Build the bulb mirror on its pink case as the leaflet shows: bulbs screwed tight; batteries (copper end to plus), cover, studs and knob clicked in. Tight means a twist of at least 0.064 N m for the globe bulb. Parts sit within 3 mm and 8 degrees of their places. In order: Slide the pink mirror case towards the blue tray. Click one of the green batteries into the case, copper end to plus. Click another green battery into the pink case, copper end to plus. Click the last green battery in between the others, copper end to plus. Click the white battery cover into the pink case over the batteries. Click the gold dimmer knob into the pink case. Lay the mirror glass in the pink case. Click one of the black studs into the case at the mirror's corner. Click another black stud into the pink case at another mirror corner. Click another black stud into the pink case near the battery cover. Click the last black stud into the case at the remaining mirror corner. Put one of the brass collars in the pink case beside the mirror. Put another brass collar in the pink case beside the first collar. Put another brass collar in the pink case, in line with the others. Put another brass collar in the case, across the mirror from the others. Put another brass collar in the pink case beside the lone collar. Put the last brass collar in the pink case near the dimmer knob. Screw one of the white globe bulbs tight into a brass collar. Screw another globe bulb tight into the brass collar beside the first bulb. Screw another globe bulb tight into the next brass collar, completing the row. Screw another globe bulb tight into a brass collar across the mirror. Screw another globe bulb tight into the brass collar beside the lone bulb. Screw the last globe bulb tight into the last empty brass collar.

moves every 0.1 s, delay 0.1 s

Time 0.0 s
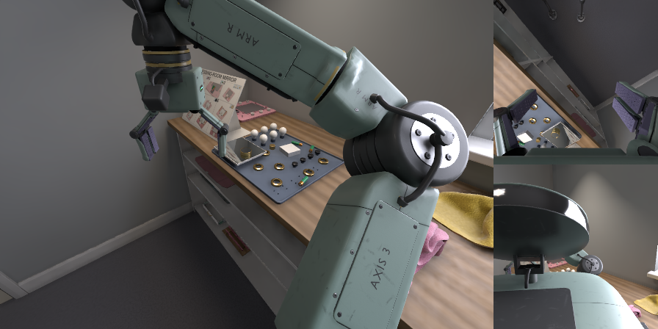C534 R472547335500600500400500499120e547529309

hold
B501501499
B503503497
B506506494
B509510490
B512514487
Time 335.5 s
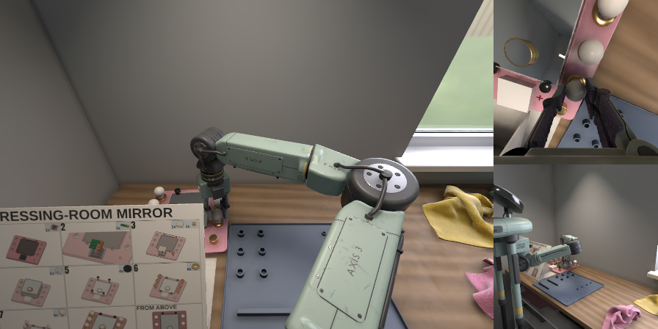C534 R477618364500600500595500532034e555555318

R500500500500558500500
R500500501500558500500e499497500
R500500500500558500500e499501501
R500500500500557500500
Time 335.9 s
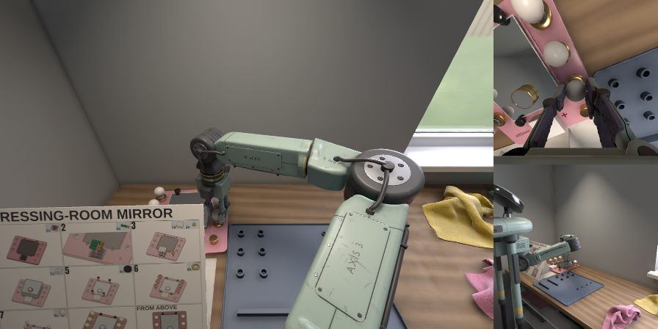C534 R476619364500600500588500452034e554552318

R500500500500558500500e500503501
R500500500499557500500
R500500500499557500510e499496499
R500500500500538500508
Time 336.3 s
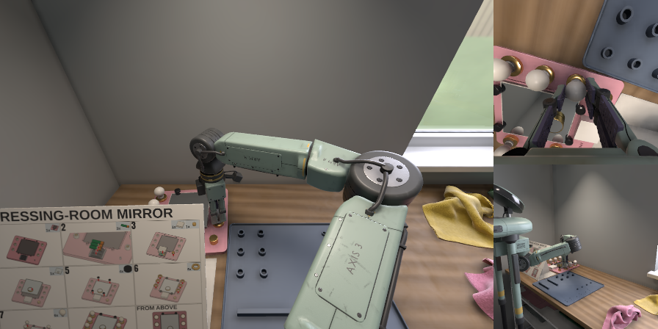C534 R476618364500600500524500403034e554552318

R500500500500516500500
hold
R500500500500499500500
R500500500500481500500
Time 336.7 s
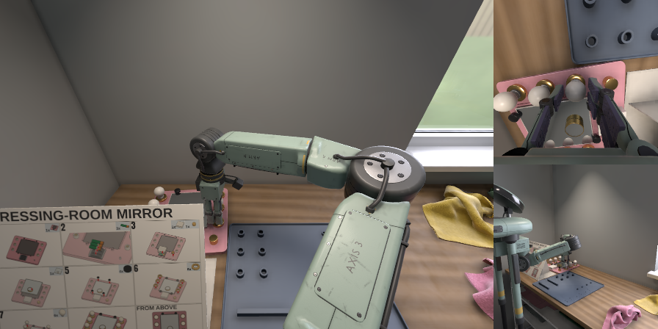C534 R476618364500600500490500401042e554550317

R500500500500459500500
R500501500500446500500
R500500500500443500500
R500500500500443500500
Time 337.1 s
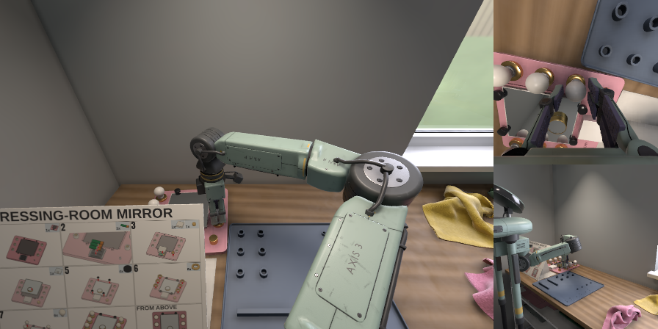C534 R477618364500600500537500407042e555553318

R500500500500443500500
R500501500500442500500e500516505
R500500500500443500500
R500500500500443500500
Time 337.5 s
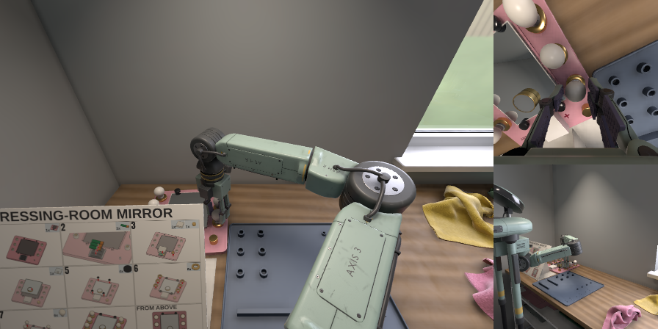C534 R476619364500600500596500473042e555561320

R500500500500442500500
R500500500500443500500
R500500500500443500500
R500500500500443500500
